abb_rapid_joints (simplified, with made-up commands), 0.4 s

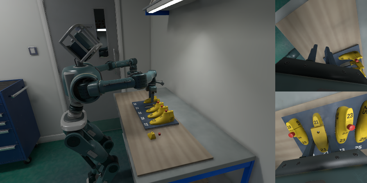R joints 98 21 -101 79 -79 83 -119, 519 -83 88, -3 1 -100, -9 -100 -1, 43. L joints 89 42 -78 101 -88 102 -77, 461 183 145, 0 0 -100, 70 -71 0, 26. Torso joints 366. Base. Camera 69 -1115 579, 29 89 -35, 95 -32 -4
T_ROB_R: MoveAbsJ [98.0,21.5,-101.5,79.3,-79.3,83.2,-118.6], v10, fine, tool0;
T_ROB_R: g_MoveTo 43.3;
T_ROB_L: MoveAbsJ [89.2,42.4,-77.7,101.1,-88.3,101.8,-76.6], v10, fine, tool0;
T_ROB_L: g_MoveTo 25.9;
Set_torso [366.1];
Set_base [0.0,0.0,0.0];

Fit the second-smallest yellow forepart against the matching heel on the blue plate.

T_ROB_R: MoveAbsJ [96.7,21.2,-103.6,79.2,-79.9,80.3,-118.6], v60, fine, tool0;
T_ROB_R: g_MoveTo 33.1;
T_ROB_L: MoveAbsJ [89.3,42.4,-77.7,101.1,-88.3,101.9,-76.6], v10, fine, tool0;
Set_base [0.0,-0.1,0.0];
